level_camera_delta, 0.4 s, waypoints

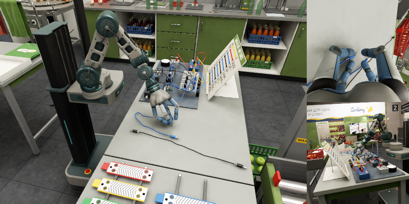R 80 697 815, 46 76 -47, -13 -46 -88, 35, tips 0 -27 158, 27 0 157, 0 27 157, -27 0 157. Base. Camera 1584, 0 59 81, 100 1 0

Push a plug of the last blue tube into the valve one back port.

R500507500500500500499t500502500i498500500m500498500r502500500
